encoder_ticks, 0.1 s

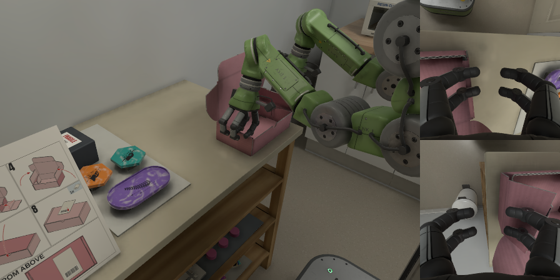R joints 0 -26 77 65 60 -136 -36, 489 -163 90, 16 14 -98, -1 99 14, 47, tips 18 -31 131, 18 32 131, -18 31 131, -18 -31 131. L joints -19 -21 81 47 41 -147 -17, 464 141 71, 0 32 -95, -1 95 32, 30, tips 18 23 130, 18 -23 131, -18 -24 131, -18 23 130. Torso joints 695. Base. Camera -1 785 603, 54 -62 -57, -75 -67 1
2050,1756,2924,2786,2730,496,1641,47,18,-31,131,18,32,131,-18,31,131,-18,-31,131,1828,1813,2971,2581,2511,374,1851,30,18,23,130,18,-23,131,-18,-24,131,-18,23,130,695,0,0,2048

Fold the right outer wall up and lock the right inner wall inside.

2016,1732,2885,2837,2698,577,1631,47,18,-31,131,18,33,131,-18,31,131,-18,-31,131,1821,1820,2946,2582,2487,387,1849,41,18,22,130,18,-34,135,-18,-29,133,-18,22,130,695,0,0,2048
